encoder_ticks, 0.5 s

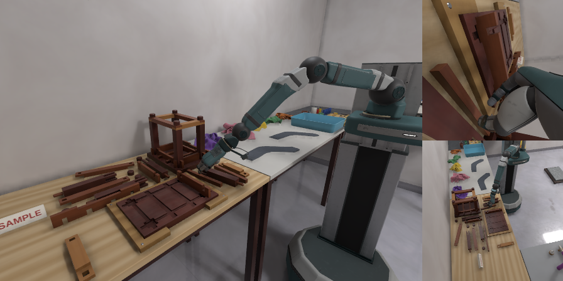R joints 42 70 68 -7 -50, 605 -519 848, -5 -58 -82, 100 -9 0, 11, tips 15 28 124, 15 66 126, 6 44 74. Torso joints 701. Base. Camera 1175 42 1267, -70 -63 -33, -67 74 0
2530,2844,2821,1965,1484,11,15,28,124,15,66,126,6,44,74,701,0,0,2048

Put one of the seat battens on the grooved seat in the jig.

2532,2866,2804,1960,1483,12,15,28,125,15,66,126,6,43,74,701,0,0,2048
